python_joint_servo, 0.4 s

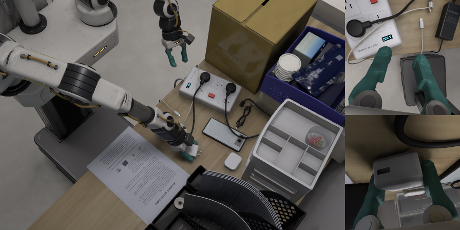R joints -15 76 20 74 -107 13 92, 559 96 21, 49 25 -84, -44 90 2, 45. L joints 90 31 57 147 -142 1 -98, 345 272 176, 46 -17 -87, -33 -94 1, 29. Torso joints 690. Camera 842 -348 1224, -31 37 -88, 75 66 1
right.servo_j([-0.259, 1.332, 0.357, 1.300, -1.867, 0.228, 1.602])
right.gripper.move(0.045)
left.servo_j([1.578, 0.550, 0.990, 2.564, -2.487, 0.010, -1.715])
left.gripper.move(0.029)
torso.move(0.690)

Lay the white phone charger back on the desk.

right.servo_j([-0.257, 1.334, 0.357, 1.303, -1.876, 0.230, 1.610])
right.gripper.move(0.064)
left.servo_j([1.581, 0.549, 0.992, 2.565, -2.487, 0.011, -1.715])
